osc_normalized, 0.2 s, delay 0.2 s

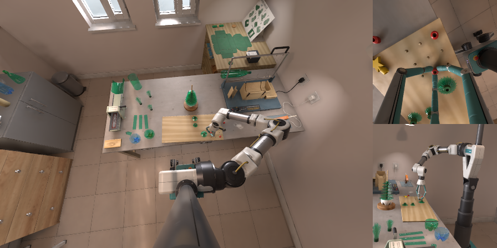R 390 -265 23, 0 0 -100, -53 85 0, 13, tips 0 -12 199, 11 6 199, -12 7 199. Base. Camera 42 -13 1155, 37 -2 -93, -7 -100 0

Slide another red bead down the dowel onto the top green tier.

[0.104, 0.054, 0.240, 0.000, 0.000, 0.000, 1.00, 0.000, 0.000, 0.000, 0.000, 0.000, 0.000, 0.000, 0.000, 0.000, 0.000, 0.000, 0.000]
